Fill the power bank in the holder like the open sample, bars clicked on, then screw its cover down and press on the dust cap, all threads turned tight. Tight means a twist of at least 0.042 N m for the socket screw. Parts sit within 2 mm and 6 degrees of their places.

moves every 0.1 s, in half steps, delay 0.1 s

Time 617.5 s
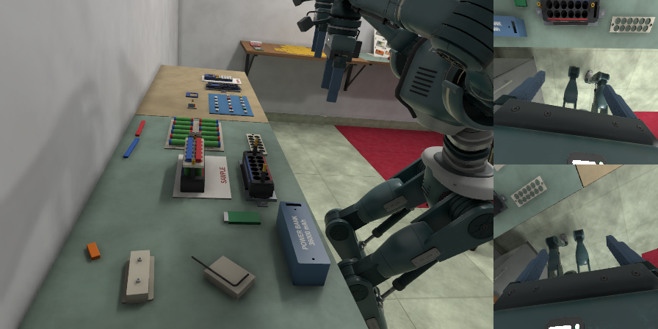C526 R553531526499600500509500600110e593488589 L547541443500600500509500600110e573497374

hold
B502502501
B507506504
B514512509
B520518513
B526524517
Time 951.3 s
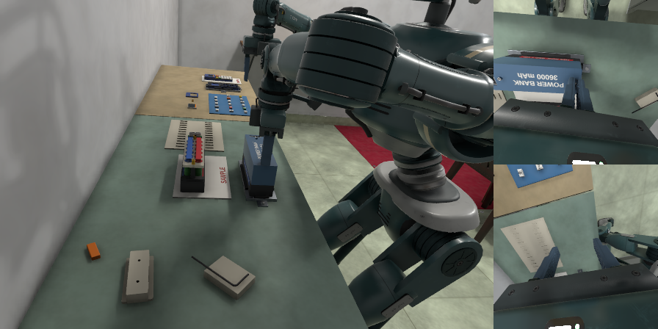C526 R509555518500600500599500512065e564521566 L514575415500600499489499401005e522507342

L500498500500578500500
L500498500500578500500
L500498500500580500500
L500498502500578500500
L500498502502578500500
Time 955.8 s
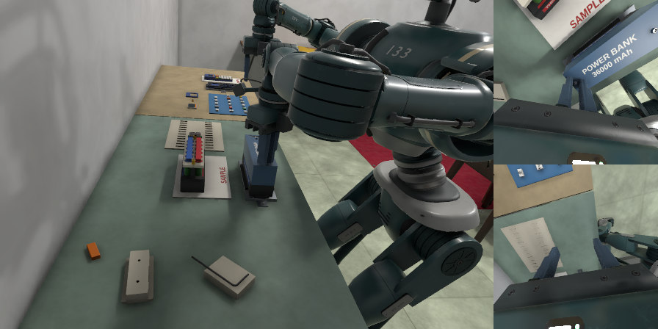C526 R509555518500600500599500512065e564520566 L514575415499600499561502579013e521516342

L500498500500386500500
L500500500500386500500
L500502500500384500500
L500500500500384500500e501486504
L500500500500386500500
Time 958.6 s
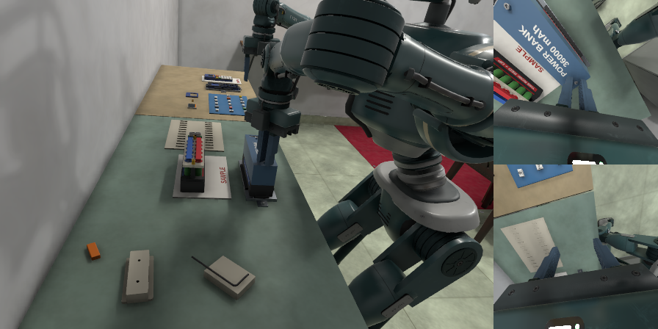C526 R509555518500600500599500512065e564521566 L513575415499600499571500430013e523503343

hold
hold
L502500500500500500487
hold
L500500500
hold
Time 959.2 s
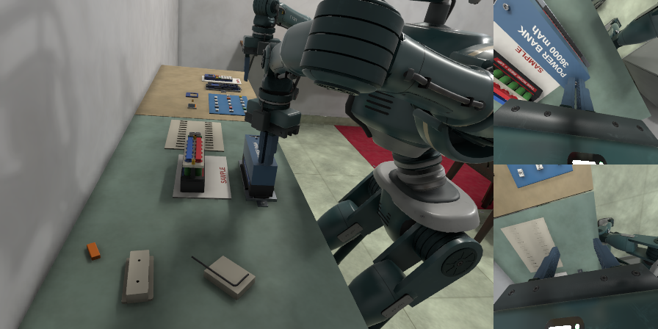C526 R509555518500600500599500512065e564521566 L514575415499600499571500430005e523503343

L500500500500504500500
L500500500500512500500
L500500500500520500500
L500500500500524500500
L500500500500532500500
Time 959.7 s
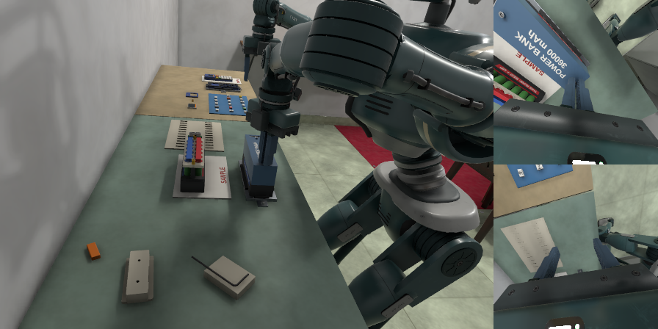C526 R509555518500600500599500512065e564521566 L514575415499600499563500423005e523504343

L500500500500540500500
L500500500500548500500
L500500500500558500500
L500500500500568500500
L498500500500576500500
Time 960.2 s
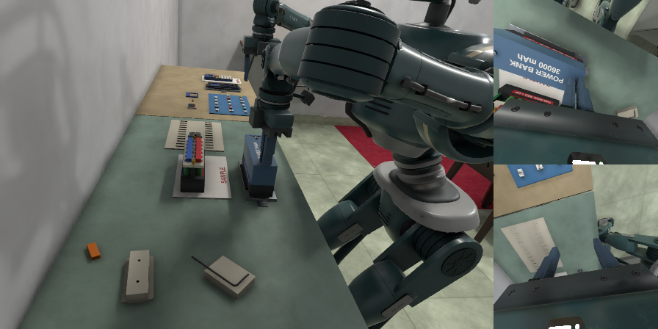C526 R509555518500600500599500512065e564521566 L514575415500600499523499403005e523505343

L498500500500578500500e500502500
L500500500500580500500
L500500500500578500500
L500500500500578500500
L500500502500578500500
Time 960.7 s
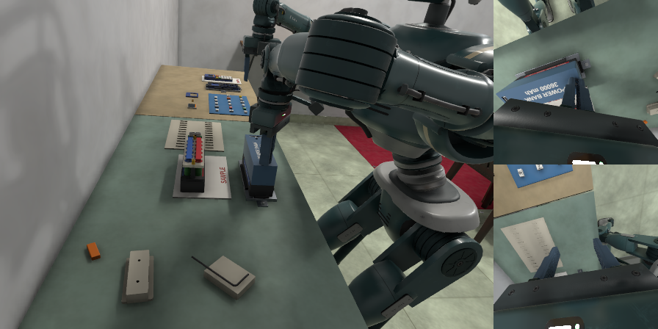C526 R509555518500600500599500512065e564521566 L514575415500600499452499412005e522507343

L500500502500578500500
L500500502500580500500
L500500502502580500500
L500500502502578498500e500502498
L500500502500578498500
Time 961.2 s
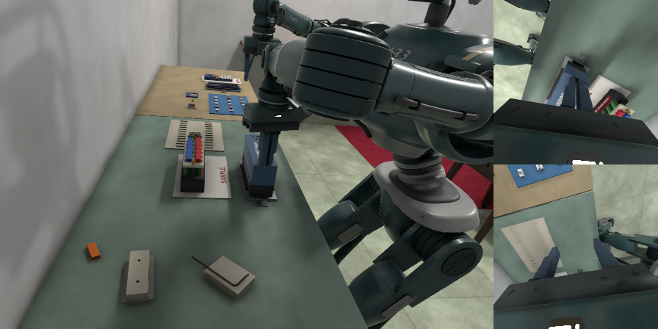C526 R509555518500600500599500512065e564521566 L514575415500600499405499468005e522510342

L500500502500578500500
L500500502502580500500
L500500502502578500500
L500500502500578500500
L500500502500578500500
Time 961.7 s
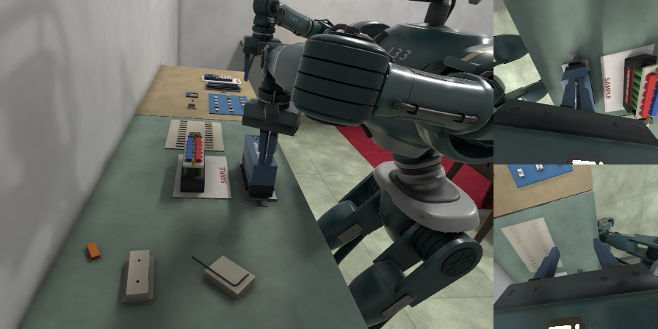C526 R509555518500600500599500512065e564521566 L514575415500600498408501540005e522512342

L500500500502578500500
L500500500502568500500
L500500500498476500500
hold
hold
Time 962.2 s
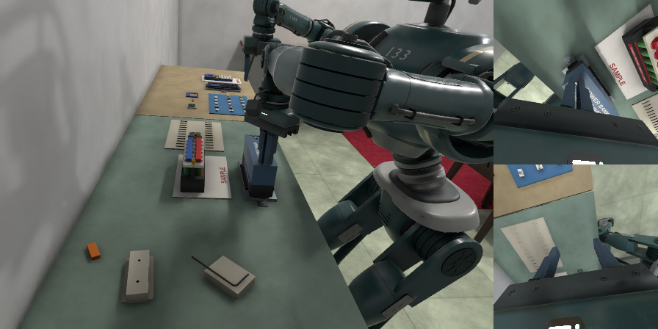C526 R509555518500600500599500512065e564521566 L514575415500600498423502564005e522513342

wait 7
L500500500500502500500
L500500500500504500500
L500500500500506500500
L500500500500508500500
L500500500500498500500
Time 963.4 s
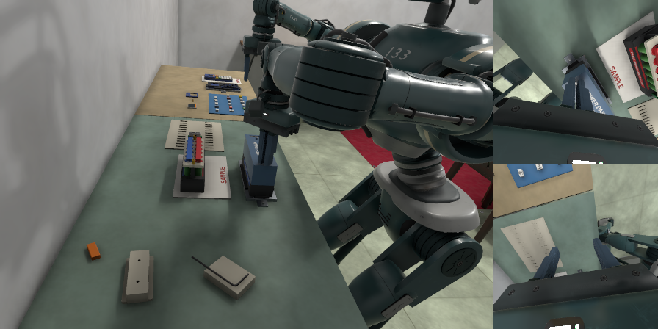C526 R509555518500600500599500512065e564521566 L514575415500600498423502564005e521513342

hold
hold
hold
hold
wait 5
R498500516 L500500500500500500510
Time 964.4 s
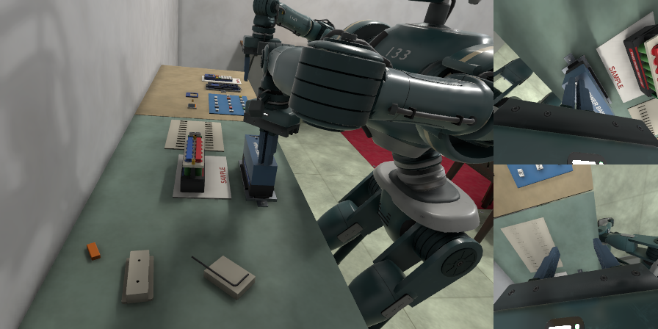C526 R509555518500600500599500512065e564521566 L514575415500600498423502564005e521513342

R497500534 L500498500500500500509
R493500558 L500488500
R490500574 L497480497
R492500566500500502500 L484484488500502500500
R496500544 L470492477500504500506
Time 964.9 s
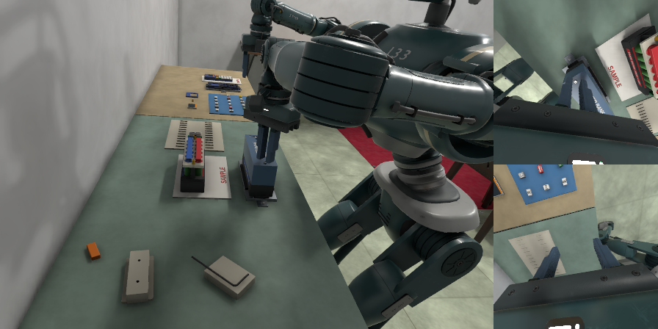C526 R508555531500600500599500512065e571519566 L513573414500600498423502564014e522512342

R498500520 L449504460502506500500
R499500506 L430516446502506500510
L416524436502508502500
L411524431502510502505
L407526428502510502500
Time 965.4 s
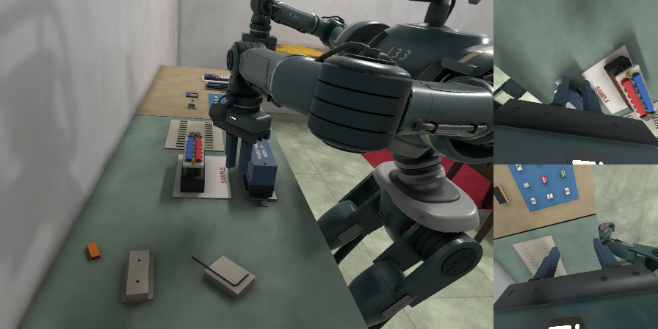C526 R507555535499600499599501512065e574517566 L496576401500600499427500569029e526515334

L407526428503510503504
L407524428503510503500e504514493
L405524428502508502505e497510503
L407524430502508502500
L409524431502510502505
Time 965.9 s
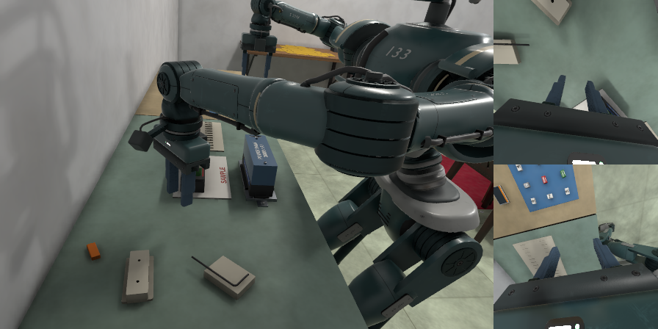C526 R507555535499600500599501512065e574517566 L471582381499600502433498574039e527520331

L407524430501510504500
L408524433501510504503
L418522443502510502500
L431518452502508502500
L452512467
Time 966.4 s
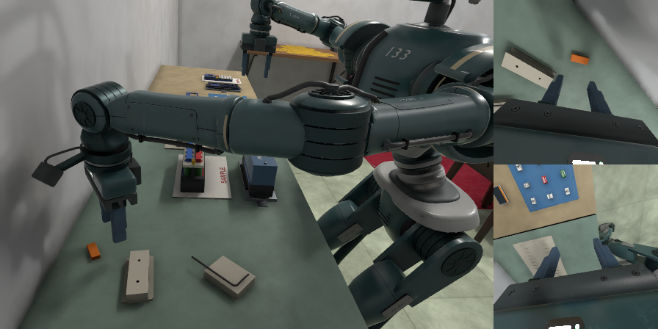C526 R507555535499600500599501512065e574517566 L448588363498600504440496580047e522526341

L469506481500502502500
L485502495500502502500
hold
hold
hold
hold
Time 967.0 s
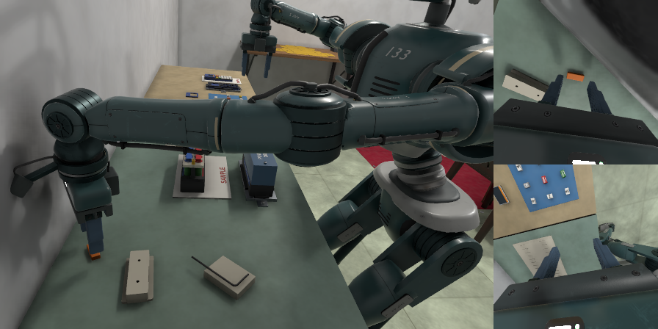C526 R507555535499600500599501512065e574517566 L442590359497600504442495581047e518528350

L498512502
L498526502
L500532502
L500526500
L500516500
